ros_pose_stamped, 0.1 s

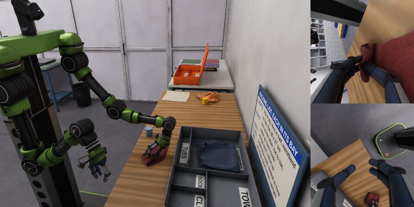R 421 -234 192, 0 0 -100, -91 42 0, 30, tips 0 -24 145, 12 23 147, -12 23 146. L 533 119 40, -66 -51 -55, 44 34 -83, 0, tips 0 11 144, 12 -7 148, -12 -7 148. Base. Camera 839 -819 849, -23 88 -42, 97 24 -5
right_pose: {position: {x: 0.4211, y: -0.2339, z: 0.1923}, orientation: {x: -0.541, y: 0.841, z: -0.002, w: 0.000}}
right_gripper: {position: 0.0303}
right_thumb: {thumb_x: 0.0000, thumb_y: -0.0243, thumb_z: 0.1453}
right_index: {index_x: 0.0115, index_y: 0.0232, index_z: 0.1466}
right_middle: {middle_x: -0.0115, middle_y: 0.0230, middle_z: 0.1464}
left_pose: {position: {x: 0.5331, y: 0.1191, z: 0.0401}, orientation: {x: -0.388, y: -0.792, z: 0.423, w: 0.209}}
left_gripper: {position: 0.0005}
left_thumb: {thumb_x: 0.0000, thumb_y: 0.0106, thumb_z: 0.1443}
left_index: {index_x: 0.0115, index_y: -0.0069, index_z: 0.1478}
left_middle: {middle_x: -0.0115, middle_y: -0.0072, middle_z: 0.1484}
base: {forward: 0.0000, left: 0.0000, turn_left: 0.000}

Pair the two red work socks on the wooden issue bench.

right_pose: {position: {x: 0.4212, y: -0.2341, z: 0.1922}, orientation: {x: -0.541, y: 0.841, z: -0.002, w: 0.001}}
right_thumb: {thumb_x: 0.0000, thumb_y: -0.0245, thumb_z: 0.1453}
right_index: {index_x: 0.0115, index_y: 0.0238, index_z: 0.1464}
right_middle: {middle_x: -0.0115, middle_y: 0.0237, middle_z: 0.1465}
left_pose: {position: {x: 0.5322, y: 0.1189, z: 0.0413}, orientation: {x: -0.388, y: -0.792, z: 0.423, w: 0.210}}
left_gripper: {position: 0.0000}
left_thumb: {thumb_x: 0.0000, thumb_y: -0.0064, thumb_z: 0.1363}
left_index: {index_x: 0.0115, index_y: 0.0081, index_z: 0.1398}
left_middle: {middle_x: -0.0115, middle_y: 0.0098, middle_z: 0.1394}
base: {forward: 0.0001, left: 0.0001, turn_left: 0.000}
